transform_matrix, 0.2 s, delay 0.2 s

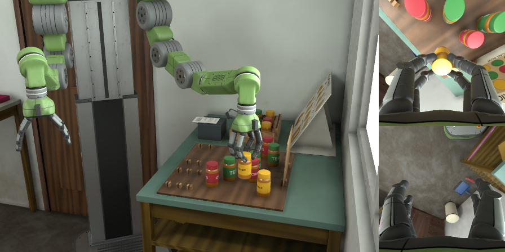R 462 -260 1021, 0 0 -100, 0 100 0, 126, tips 18 -74 147, 18 74 147, -18 74 147, -18 -74 147. L 608 367 943, 0 0 -100, -32 95 0, 19, tips 19 17 146, 18 -18 146, -18 -17 146, -18 18 146. Base. Camera 1774 -181 1502, -90 28 -33, 30 95 -2
right matrix: -1.000 0.000 -0.001 0.462 0.000 1.000 -0.001 -0.260 0.001 -0.001 -1.000 1.021; gripper: 0.126; thumb: 0.018 -0.074 0.147; index: 0.018 0.074 0.147; middle: -0.018 0.074 0.147; ring: -0.018 -0.074 0.147
left matrix: -0.946 -0.324 0.002 0.608 -0.324 0.946 -0.001 0.367 -0.002 -0.002 -1.000 0.943; gripper: 0.019; thumb: 0.019 0.017 0.146; index: 0.018 -0.018 0.146; middle: -0.018 -0.017 0.146; ring: -0.018 0.018 0.146
base: 0.000 0.000 0.000

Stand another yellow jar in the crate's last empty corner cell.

right matrix: -1.000 0.000 0.000 0.462 0.000 1.000 0.000 -0.260 0.000 0.000 -1.000 1.021
left matrix: -0.984 -0.180 -0.001 0.537 -0.180 0.984 -0.003 0.397 0.002 -0.003 -1.000 0.989; gripper: 0.004; thumb: 0.018 0.005 0.141; index: 0.018 -0.001 0.139; middle: -0.018 0.000 0.138; ring: -0.018 0.001 0.139
